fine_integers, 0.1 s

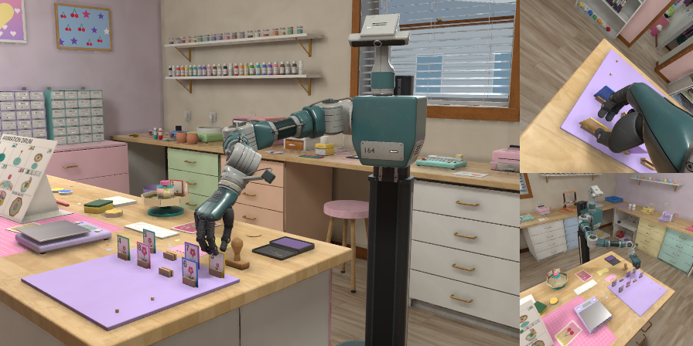R 720 -195 78, 1 1 -100, 97 -24 0, 17, tips 15 30 124, 24 61 125, 7 64 125, -10 41 66, -21 39 59. Base. Camera 1744 473 459, -87 -47 -16, -48 88 0
71998,-19524,7779,-24708,-19386,-146,1750,1531,3006,12393,2408,6129,12492,676,6382,12500,-965,4075,6621,-2098,3939,5926,0,0,0

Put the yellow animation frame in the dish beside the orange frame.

72034,-19565,6593,-24704,-19456,-160,1137,1531,3306,12393,2408,5729,12492,677,5980,12503,-966,4074,6629,-2074,3940,5930,-5,4,-1
